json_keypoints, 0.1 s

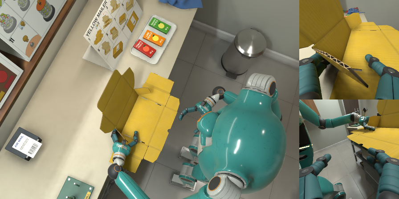R 206 -62 847, 38 91 -17, 89 -41 -20, 90, tips 0 -54 145, 12 54 146, -12 53 147. L 490 97 840, 16 -92 -36, -98 -12 -13, 79, tips 0 49 145, 12 -47 146, -12 -47 146. Base. Camera 362 452 2390, 5 -34 -94, -92 -37 9
{"right": {"points": [160.6, -171.0, 867.5, 157.3, -39.3, 858.3, 255.4, -84.4, 836.6], "thumb": [0.0, -54.1, 145.2], "index": [11.5, 53.6, 146.4], "middle": [-11.5, 52.7, 147.0]}, "left": {"points": [470.6, 207.2, 882.9, 441.1, 90.7, 833.8, 538.6, 102.9, 846.3], "thumb": [0.0, 49.0, 145.4], "index": [11.5, -47.0, 145.9], "middle": [-11.5, -47.3, 146.4]}, "base": [0.0, 0.0, 0.000]}

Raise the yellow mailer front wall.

{"right": {"points": [165.5, -137.0, 842.4, 161.2, -5.3, 833.8, 259.5, -49.8, 811.1], "thumb": [0.0, -53.4, 145.1], "index": [11.5, 53.3, 146.4], "middle": [-11.5, 52.8, 147.0]}, "left": {"points": [470.2, 206.5, 870.4, 451.9, 92.2, 818.0, 533.9, 103.2, 832.4], "thumb": [0.0, 39.5, 146.3], "index": [11.5, -46.4, 145.8], "middle": [-11.5, -47.6, 146.4]}, "base": [0.0, 0.2, 0.000]}
